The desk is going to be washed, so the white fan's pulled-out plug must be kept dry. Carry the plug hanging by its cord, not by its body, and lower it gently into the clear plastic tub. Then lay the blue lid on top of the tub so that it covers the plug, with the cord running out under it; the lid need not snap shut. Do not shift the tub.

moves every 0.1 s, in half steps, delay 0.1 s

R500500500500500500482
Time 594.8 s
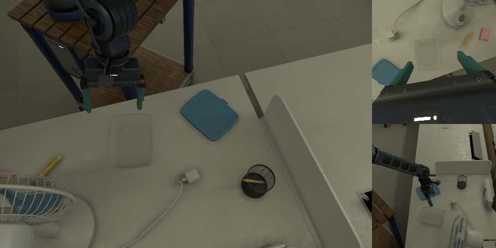C564 R454643334484593468405477480110e404511433

R515516484491510498500
R539538460477524492464
R561560439466536490500
R573570429458542486460
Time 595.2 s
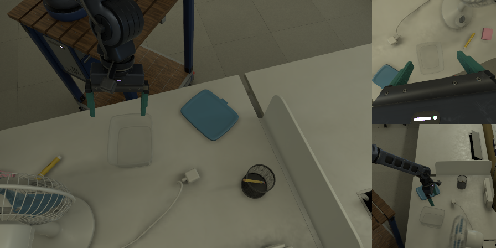C564 R459647329483591461403478493089e411515429

R576574426457544485468
R576574426457544485470
R575572427460542488500e646580477
R572572430461538489500e644588480
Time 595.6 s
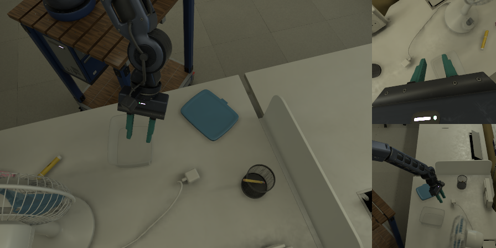C564 R471660317478581446403487521040e432526423

R569570433467532491500e631590479
R565570438474526493500
R561568442480518495500
R557568447486512495500
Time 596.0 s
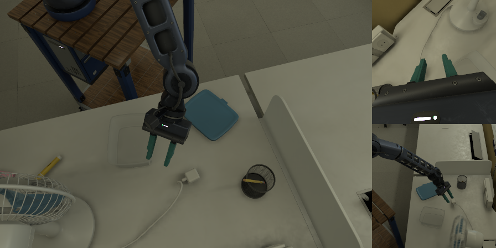C564 R483673305471573438408497539040e451540418

R556568451490508496500
R553568451493506499500
R542554463496504499500
R526534478
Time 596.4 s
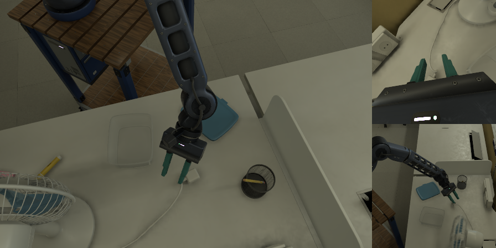C564 R490682298470571437409499542040e460553412

hold
hold
hold
R500502500500500500493
R502520491500502500500
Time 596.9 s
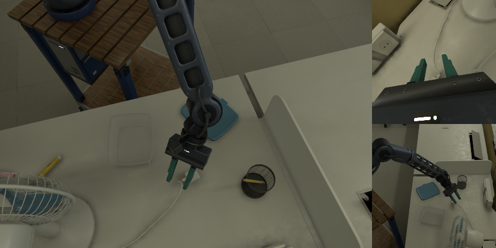C564 R492684297470571436410500543040e461555411

R503542481500502500486
R503558476500504500500
R503562476
R503558481
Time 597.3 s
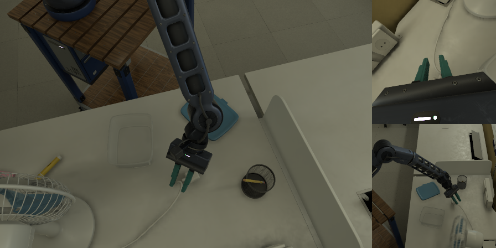C564 R492691294469571437410500544026e464562407

R502554489
R501544493
R500536497
R501522499
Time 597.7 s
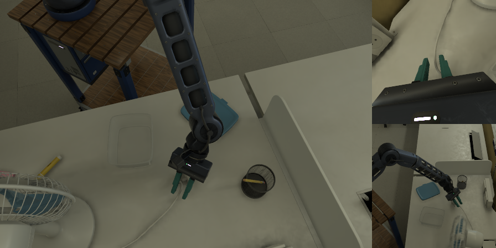C564 R493700292468571437411500545026e467568404

hold
R500504500
hold
R500500500500502500474
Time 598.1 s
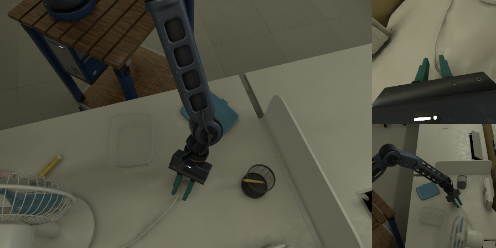C564 R493702292469571437410500544026e467569404

hold
hold
hold
hold
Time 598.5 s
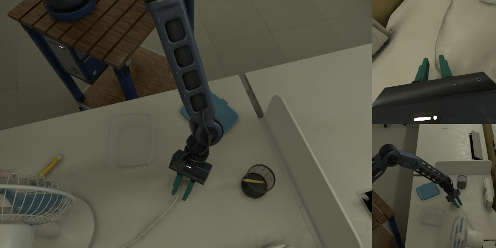C564 R493702292468571437411500545007e467570404

hold
hold
hold
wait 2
R494476503
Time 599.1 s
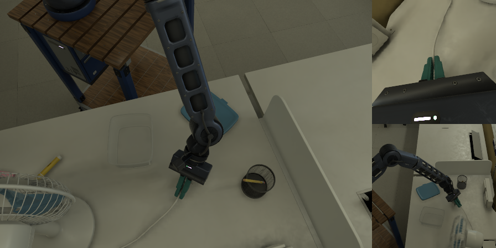C564 R493702292468571437411500545005e467570404

R490454505
R478432504
R466424501e470440521
R452418499e463434523
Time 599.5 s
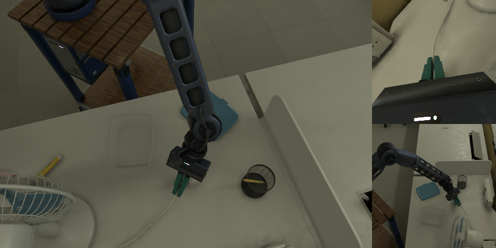C564 R490693293468571437411500545005e463563406

R443416500e457430523
R441416505500500500500e451428523
R445418512
R450424519
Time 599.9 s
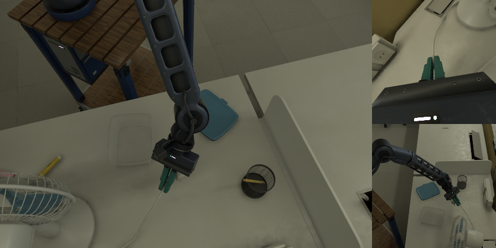C564 R481679293468571437411500545005e456551410

R447434525
R445446533
R442456539
R440466545
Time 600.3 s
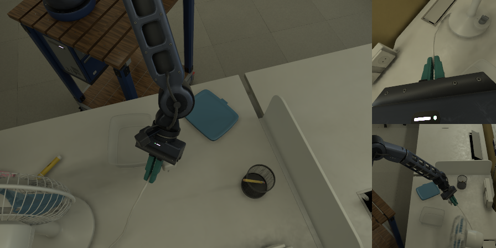C564 R472669298468571437411500545005e450541416

R437474548
R434482551
R436490552
R434496551
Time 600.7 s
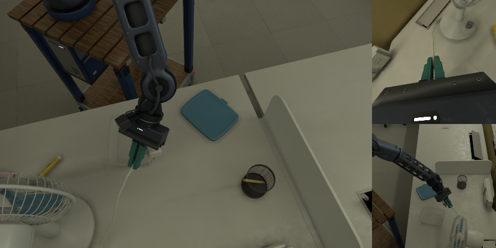C564 R461666306469571437411500545005e445533422

R434498548
R437500545e489474533
R442500542
R446502538
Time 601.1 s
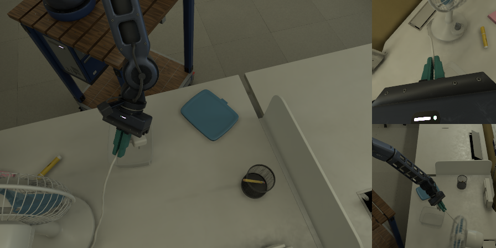C564 R451666314468571437411500545005e443529428

R450500530
R467500521
hold
hold
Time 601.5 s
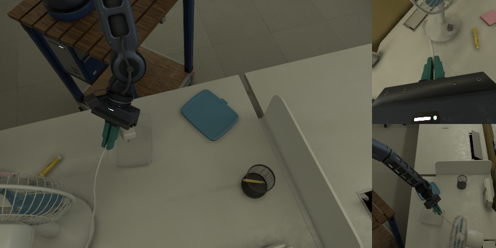C564 R445666318468571437411500545005e441527430

hold
hold
hold
R500498500500498500500
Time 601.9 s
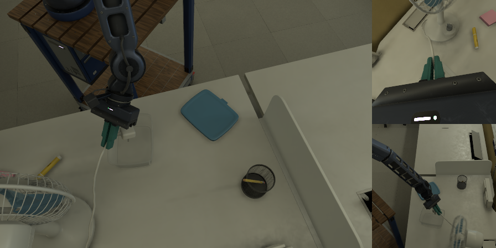C564 R444666318468571437411500545005e441527430

R500500500
R503514506497494500500
R506532511494488503500
R509548514492484503500
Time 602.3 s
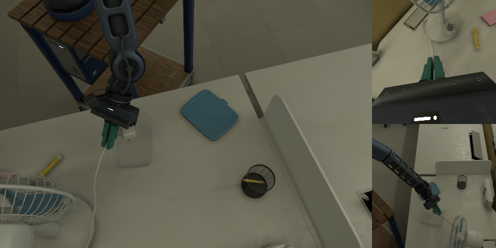C564 R445669319470569434409500541005e443528431

R509554514492484503500
R508556512493486502500
R509556511494486503500
R506556508496488502500e530534479
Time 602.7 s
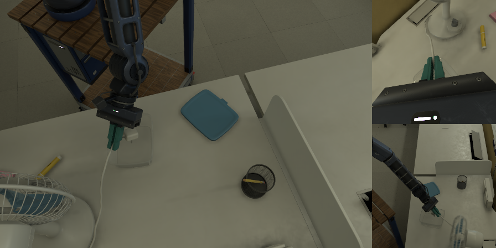C564 R446677321475566430406500534005e452533430

R506554508496490502500
R505550507497492500500
R503544506497494500500
R502538504
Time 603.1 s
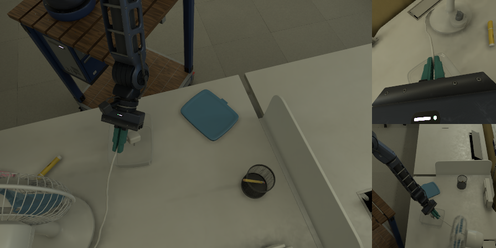C564 R447686322478565427404500529005e455538425

R503534503
R500528500
R500526500
R500526500
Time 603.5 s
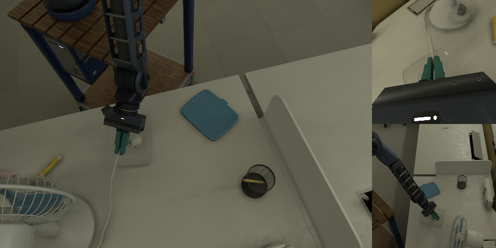C564 R447692322478564427404500529005e456542422

R501524501
R500516500
R500508500500500500517
hold
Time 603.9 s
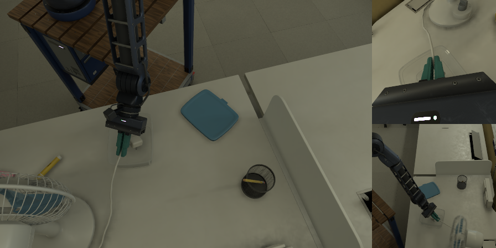C564 R447694322478564427404500528005e457544420

hold
hold
hold
hold
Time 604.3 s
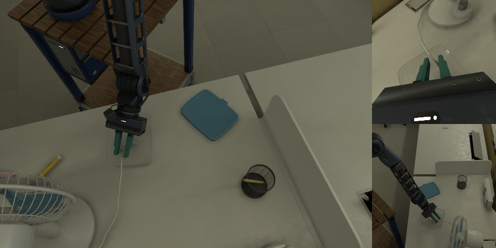C564 R447695322478565427404500528022e457544420

hold
R504474504500500500505e499484521
R513450509501502499509e496468543
R526434519506502497500e494456563
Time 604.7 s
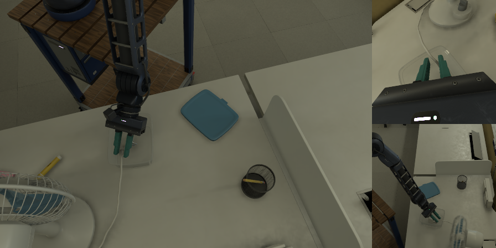C564 R448690323478565427404500529024e457542422

R541436527508504494514e494454568
R557444539511508494500e496458570
R576454551515510492504e490460561
R592466563519512488500
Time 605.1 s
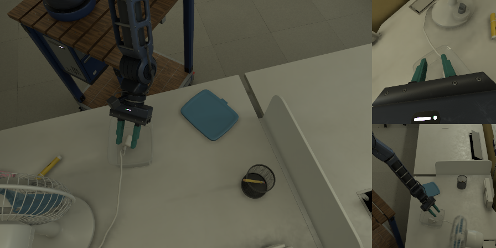C564 R458681330478570433406502533040e456534433

R602478569523514486500
R609490576525516485500
R614500580528518485504
R617508583529518483500
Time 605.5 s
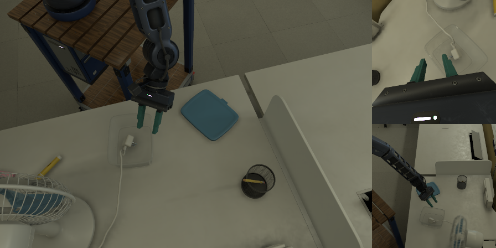C564 R474679340479579443409505540044e450529435

R618516584530518482500
R620520583532520480500
R620522585533520482503
R620524583535520480500
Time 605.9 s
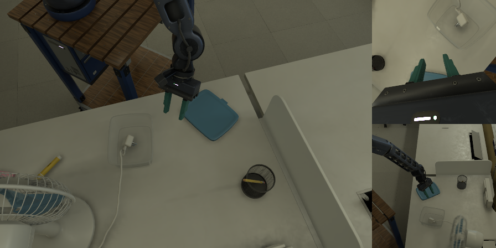C564 R493682354482590460414506551047e447530430

R620526583532520480500e507526460
R617528580532520480500e513530463
R612530579530518482503
R605538572529518483500
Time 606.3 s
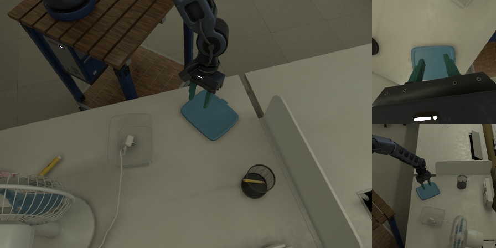C564 R515687369489597480422504562050e449535424

R598544568526516483500
R589554563523514486500
R580558555521514486500
R574566549519512488500
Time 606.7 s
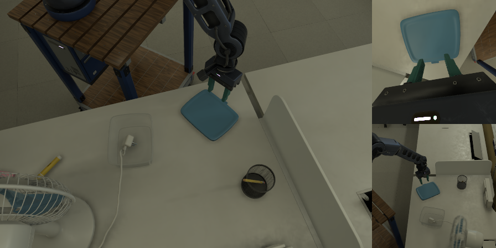C564 R528694378495600492427502568050e454543417

R567566545516510488500
R547548532
R523526519506504497500
hold
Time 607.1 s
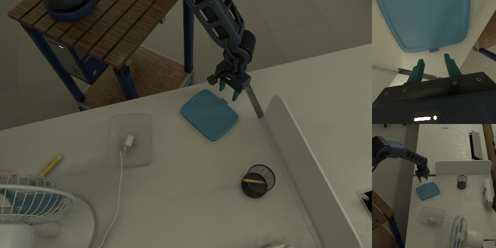C564 R537703384500600499430500571050e458551413

hold
hold
R500500500
R499512499500500500497
R496532499
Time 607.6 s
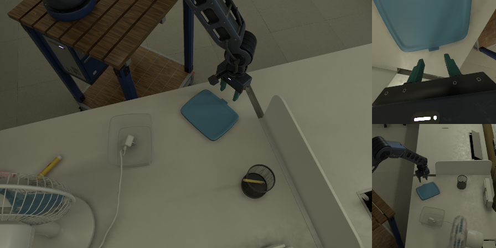C564 R537703384500600500430500572050e459551412

R494544497
R494544497
R493534493
R490526491
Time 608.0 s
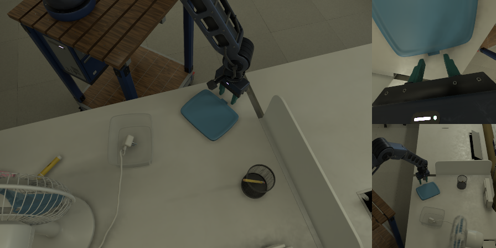C564 R536710384500600500430500572047e461555411

R488518489
R491512492
hold
R494508495500502500500
